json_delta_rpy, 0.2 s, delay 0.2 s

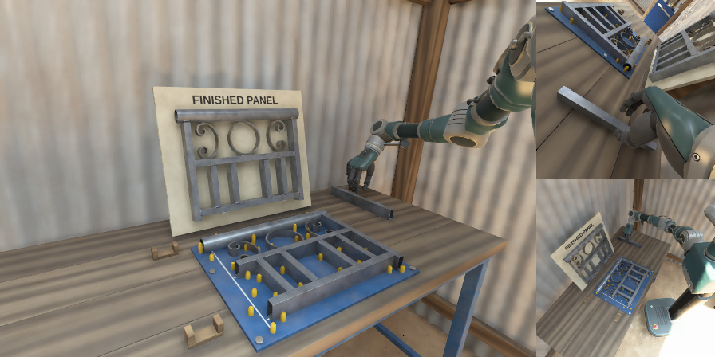R 346 -616 67, 0 0 -100, 55 84 0, 33, tips 15 23 124, 24 71 126, 6 71 125, -10 40 66, -21 39 60. Base. Camera 265 415 400, 37 -88 -30, -92 -40 3

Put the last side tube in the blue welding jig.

{"arm": {"position": {"x": -0.3, "y": 0.3, "z": -15.7}}}
